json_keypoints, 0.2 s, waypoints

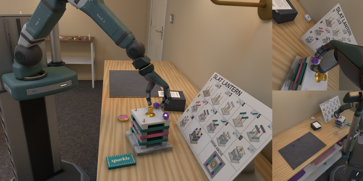R 562 320 152, 8 -19 -98, 67 74 -9, 34, tips 15 22 124, 22 72 126, 4 71 125. Base. Camera 1082 -292 545, -67 63 -39, 67 74 5
{"arm": {"points": [551.8, 343.1, 269.5, 543.6, 300.3, 154.5, 579.9, 340.7, 149.8], "thumb": [14.7, 22.1, 124.1], "index": [21.5, 71.7, 125.5], "middle": [3.9, 71.4, 124.8]}, "base": [0.0, 0.0, 0.000]}

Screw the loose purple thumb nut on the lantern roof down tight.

{"arm": {"points": [533.0, 348.8, 265.0, 546.5, 297.6, 154.0, 574.6, 343.7, 149.4], "thumb": [14.9, 22.0, 124.1], "index": [21.5, 72.0, 125.5], "middle": [4.1, 71.6, 124.8]}}
